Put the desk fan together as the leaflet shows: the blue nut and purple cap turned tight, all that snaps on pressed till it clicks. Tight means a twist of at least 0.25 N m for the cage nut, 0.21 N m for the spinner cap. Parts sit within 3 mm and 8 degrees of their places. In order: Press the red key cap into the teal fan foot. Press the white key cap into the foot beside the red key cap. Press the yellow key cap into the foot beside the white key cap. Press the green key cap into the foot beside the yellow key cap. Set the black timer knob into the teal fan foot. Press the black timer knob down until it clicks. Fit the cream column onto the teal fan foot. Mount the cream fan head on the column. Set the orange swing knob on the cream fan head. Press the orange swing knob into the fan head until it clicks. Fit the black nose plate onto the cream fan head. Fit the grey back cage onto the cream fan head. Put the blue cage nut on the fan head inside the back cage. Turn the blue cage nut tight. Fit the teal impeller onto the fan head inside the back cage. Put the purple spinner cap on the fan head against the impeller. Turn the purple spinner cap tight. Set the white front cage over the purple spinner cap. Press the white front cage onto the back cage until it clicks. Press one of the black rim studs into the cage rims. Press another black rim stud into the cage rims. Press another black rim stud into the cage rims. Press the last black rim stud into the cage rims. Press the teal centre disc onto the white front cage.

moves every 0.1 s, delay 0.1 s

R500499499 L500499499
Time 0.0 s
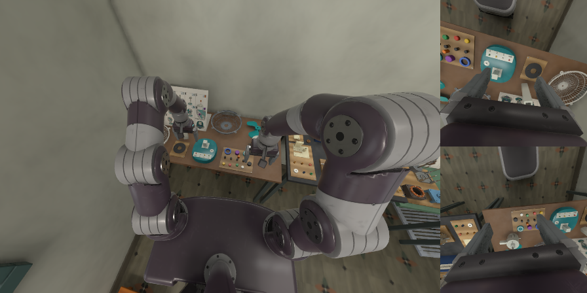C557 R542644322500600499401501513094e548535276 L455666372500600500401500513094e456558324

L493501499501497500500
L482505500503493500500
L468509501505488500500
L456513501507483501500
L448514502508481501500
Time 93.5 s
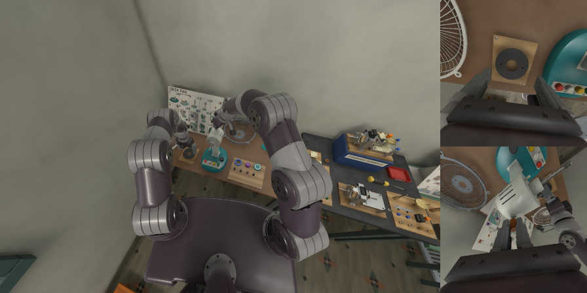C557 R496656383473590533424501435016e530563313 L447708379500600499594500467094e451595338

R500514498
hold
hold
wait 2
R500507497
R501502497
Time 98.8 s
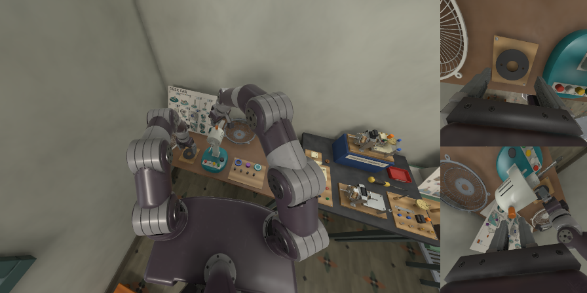C557 R495650384478594525425500434025e529562312 L448708378500600499594500467094e451595336

R501500500500500500475
hold
hold
hold
hold
hold
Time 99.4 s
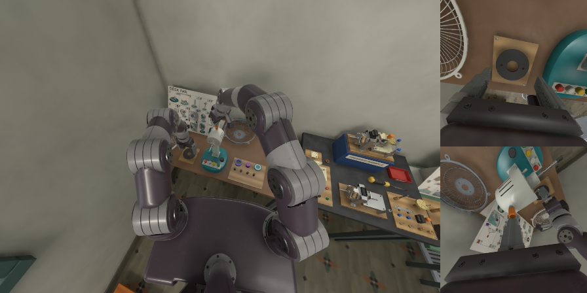C557 R495650384478594525425500434000e529563312 L448708378500600499594500467094e451595336

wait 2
R501502499
R501506499
R500508499
R500508499
R500509498
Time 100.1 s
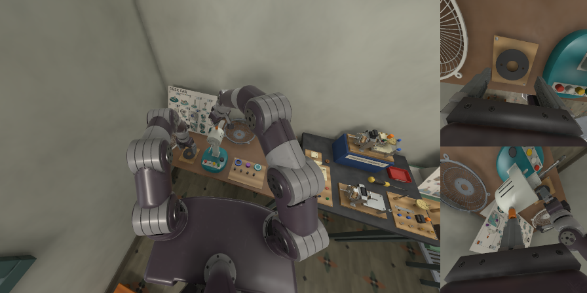C557 R495652385478594525425500434000e529564313 L447708378500600499594500467094e451595337

R500511499
hold
R500510498
hold
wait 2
R500510498
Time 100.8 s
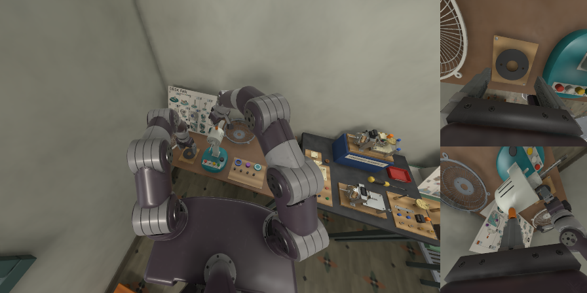C557 R494652385478594526425500434000e528564314 L447708378500600499594500467094e451595337

R500511498
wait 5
R500510497
R500511497
hold
hold
hold
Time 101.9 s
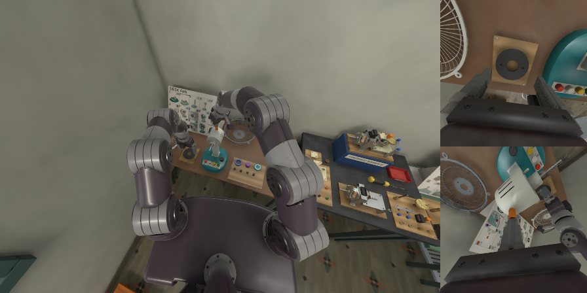C557 R494653386478594526425500434000e528565314 L447708379500600499594500467094e451595337

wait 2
R500502497
R501494496
R502487496
R503482495
R503487495
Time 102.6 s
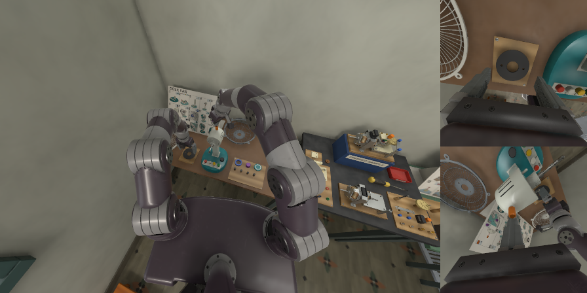C557 R495650384478594525425500434000e529563312 L448708378500600499594500467094e451595336

hold
hold
hold
hold
R513501492499503500500 L501509499
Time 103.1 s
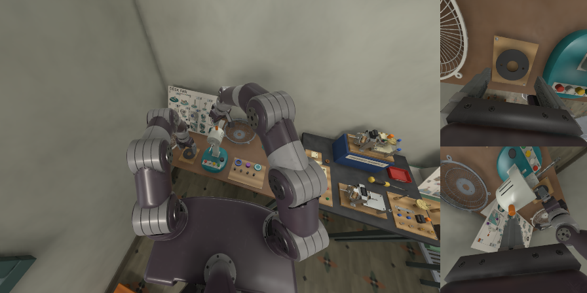C557 R495648383478594525425500434000e529561311 L448708378500600499594500467094e451595336

R526503485498506499500 L500518499501499500500
R540507480497509499500 L500519499
R548512475495512498500 L501513500
R552516472493514498500 L501507499
R553520472492515497500
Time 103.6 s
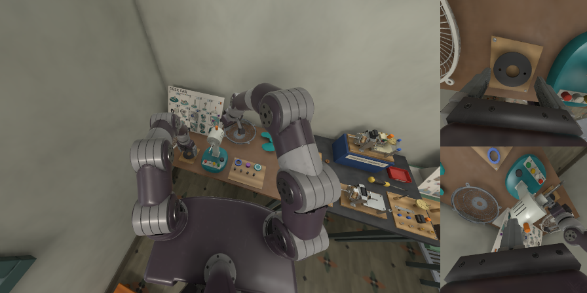C557 R512652374483596523416498446000e536556308 L447715378500600500595500467094e451601338

R552525473491516497500
R551528473489517497500
R550529474489517497500
R550529474490517496500
R549529474492517496500
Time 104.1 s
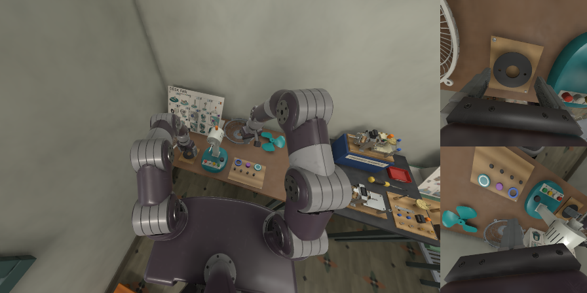C557 R538665361492599510404495473000e545557308 L447716378500600500595500467094e451602338

R548528474493516496500
R542525476495513496500
R535521481496509496500
R524515487498506497500
R515510491499504498500
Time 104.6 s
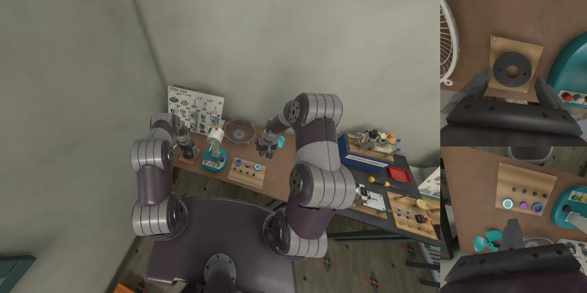C557 R559678350499600501400499496000e555562312 L447716378500600500595500467094e451602338

R507504495
hold
R501499499
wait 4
R500500499 L500500500
hold
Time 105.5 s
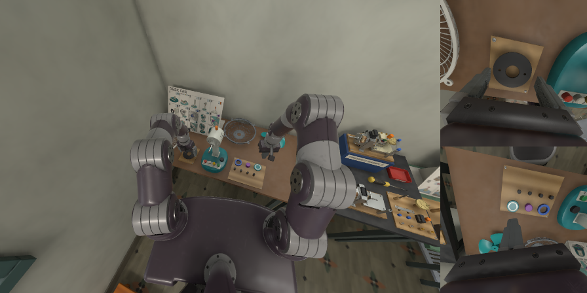C557 R562680348500600500400500498000e557563312 L447716378500600500595500467094e451602338

L500499499
hold
R500499499
L500503501
L499509503
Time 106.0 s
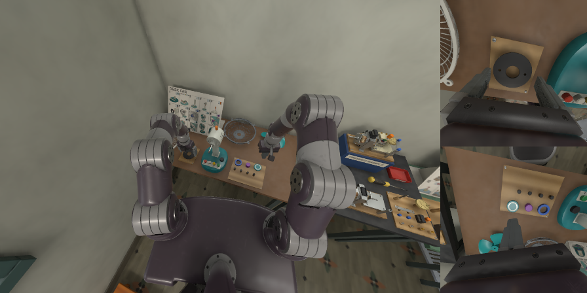C557 R561680348500600500400500498000e557563313 L447716378500600500595500467094e451602338

L498513503
L499512502501501500500
L500508500
L500503499
hold
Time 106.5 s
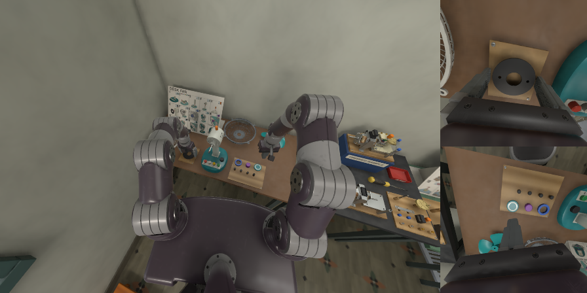C557 R561680348500600500400500498000e557563312 L447721380500600500594500467094e450607339

hold
L500499499500500500460
L500499499500500500460
L501499499500500500460
L501499499500500500490
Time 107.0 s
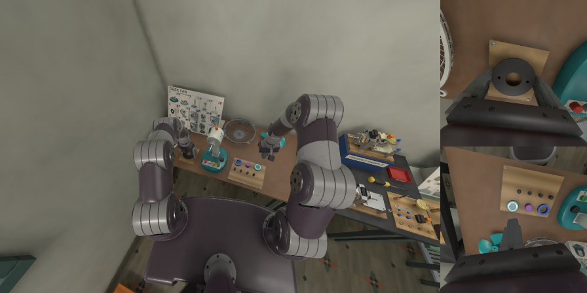C557 R561680348500600500400500498000e557563312 L447722380500600500594500467087e450608339

L500499499500500500490
Re500502501 L500499499500500500490e500498505
Re500501500 Le500495509
Re500501499 Le500494510
Re500501499 Le499495509
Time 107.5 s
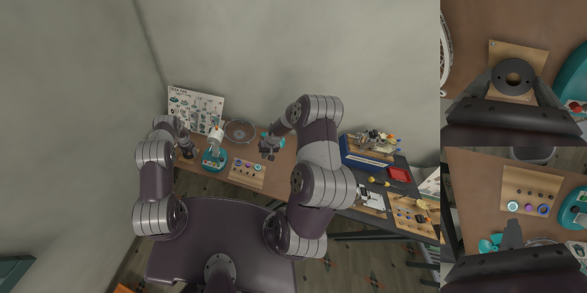C557 R561680348500600500400500498000e557563312 L447722380500600500594500467087e450607340

Re500501499 Le499496509
hold
Re500501500 L500494499e500493505
L500481499
R501499499 L499472498503504501500
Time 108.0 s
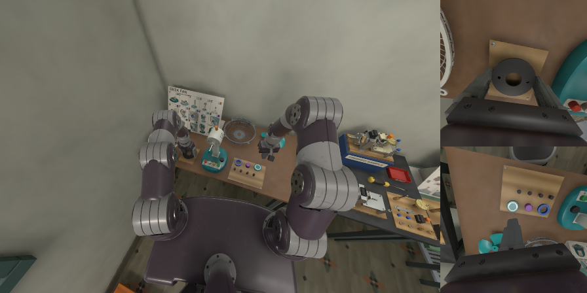C557 R561681348500600500400500498000e557564312 L447721379500600500594500467087e450604344

L496469496508512502500
L493471493511519503500
L491473491512523504500
L492476490513523505500
L490479489512521507500
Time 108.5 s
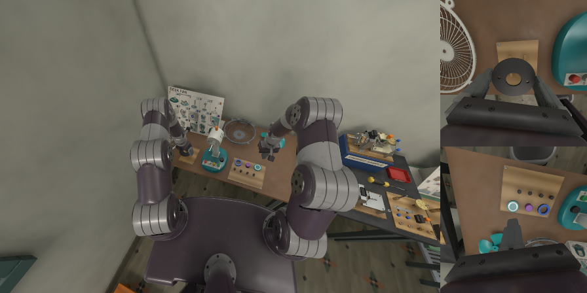C557 R562681349500600500400500498000e557564312 L444706377498598518581512442087e448587340

L489480489511520508500
L488480487511520510500
L487479484512521512500
L486479483512521514500
L486480483512521515500e493490485
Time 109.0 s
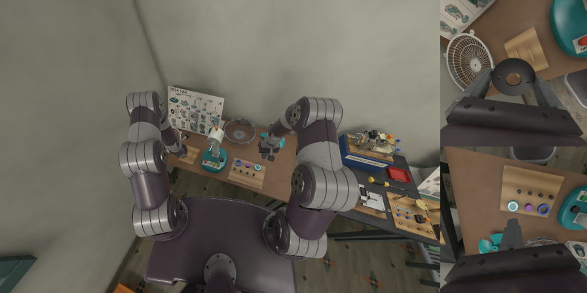C557 R562681349500600500400500498000e557564312 L438696371492591541550539422087e445576334

L485481482511519517500
L485481481511518519500
L485480482511517520500
L485482481510516521500
L485482481510515522500
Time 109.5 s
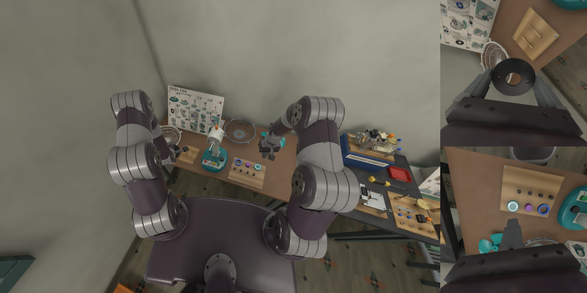C557 R562679349500600500400500498000e557563311 L430684362483576562506564423087e440571327

L484482480510515522500
L483481478510517521500
L483480476509518521500
L483479475508517521500
L484479475508516521500
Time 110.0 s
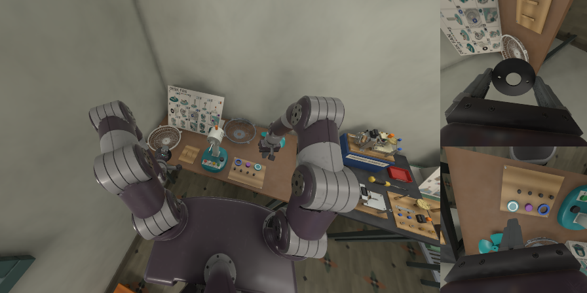C557 R562679349500600500400500498000e557563311 L422674350478556580458569440087e427575320

L485479476509515522500
L486479477509515523500
L486479477509513524500
L486479477509512524500
L486479478510511525500
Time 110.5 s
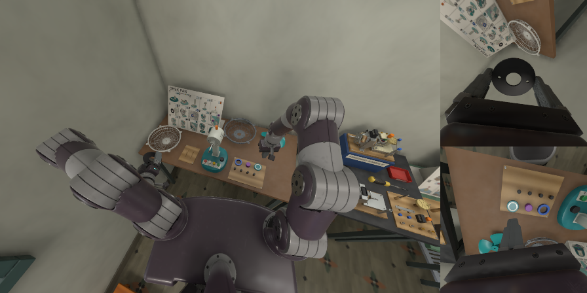C557 R562679349500600500400500498000e558564312 L414663338481534592421550465087e406578298

L487480479510510525500
L488481479510508524500
L488481480510508523500
L491484482510507521500
L493487485508506517500
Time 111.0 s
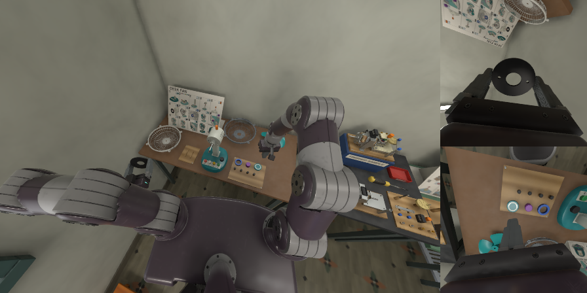C557 R562679349500600500400500498000e558564312 L407653328487510599402515486087e398581273

L495490489506504512500
L497493493504502507500
L499496497502501504500
hold
hold
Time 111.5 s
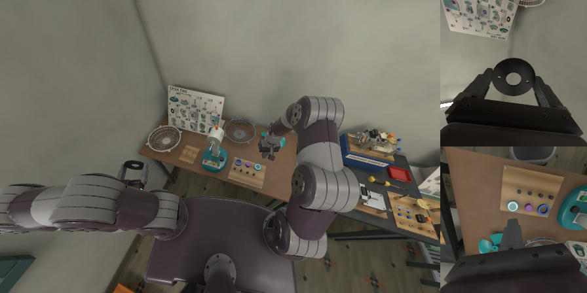C557 R562679349500600500400500498000e558564312 L405650324491500600400500491087e397582265

hold
hold
B501495492
B503486478
L503498499500500500500 B505475461
B506465447
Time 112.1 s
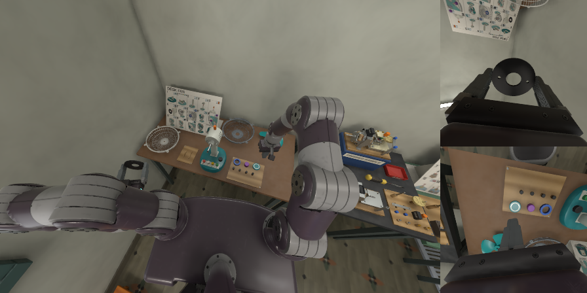C557 R563679349501600500400501498000e560564312 L406650324492500600400500492087e400582265

B507458437
B507454430
B507453428
B507455431
B507460439
